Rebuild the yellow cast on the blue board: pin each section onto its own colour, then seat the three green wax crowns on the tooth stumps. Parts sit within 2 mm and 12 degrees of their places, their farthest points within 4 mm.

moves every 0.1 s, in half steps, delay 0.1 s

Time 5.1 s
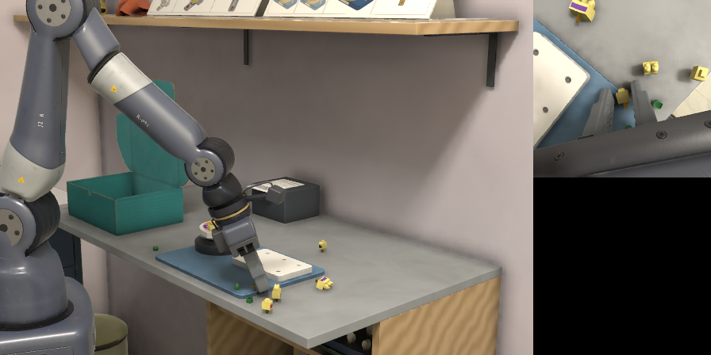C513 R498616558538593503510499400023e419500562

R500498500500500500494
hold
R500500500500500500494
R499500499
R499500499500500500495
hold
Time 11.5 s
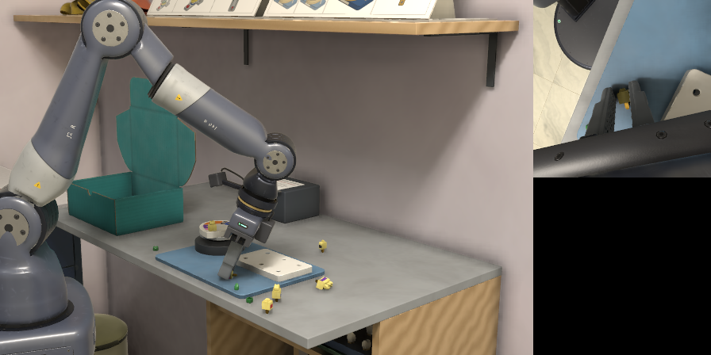C513 R481615572462592507517500598019e438508567

R500464500499496486500
R500462500499490475500
R500468500497486468500
R501476499497486465500
R501484499497488465500
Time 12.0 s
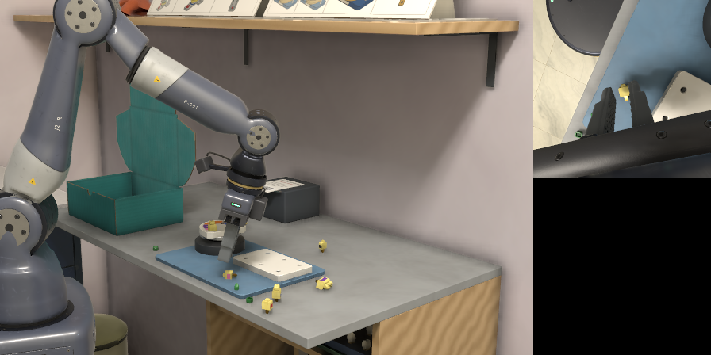C513 R481607572481598503510499600019e422501567

R501488499495486466500
R500490500494486468500
R500490500493486466500
R500492500492486464500
R501496499493488466500
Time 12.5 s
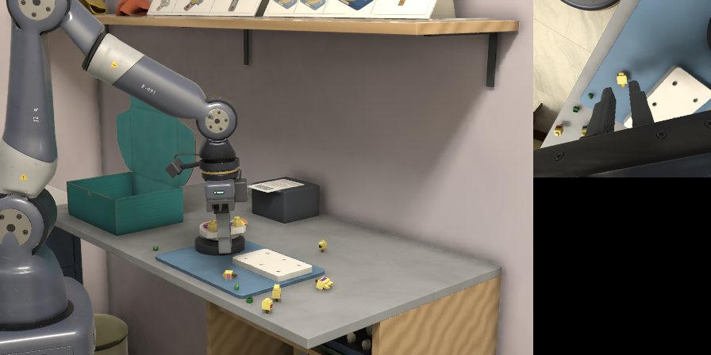C513 R482604573513599497497503600019e404497566

R501498499493490472500
R501498499492486476500
R499498499488468486500
R499500499481448497500
R501500499475430504500
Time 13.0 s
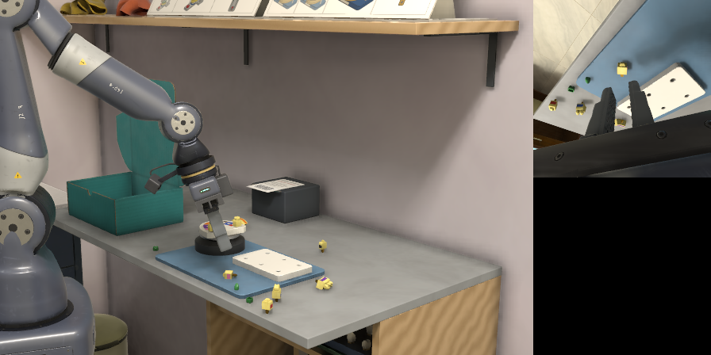C513 R482604572534594494477514596019e397497566

R501500499471418506500
R500500500471414506500
R500500500469412504500
R500498500469412504500
R500498500469412504500
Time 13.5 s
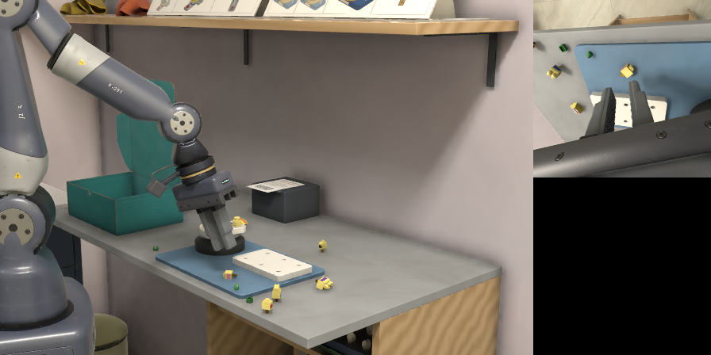C513 R482604573534594494417533546019e397497566

R501500499469412504500
R500500497468412506500
R499500499468412506500
R500500500471412506500
R500500500471412506500
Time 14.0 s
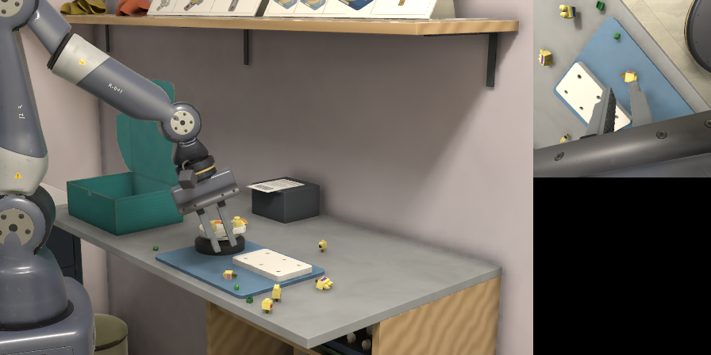C513 R482604573534594494412529462019e397497566

R500500500469414504500
R500500500472422504500
R500498497477436501500
R500498497484460494500
R500500500489482485500
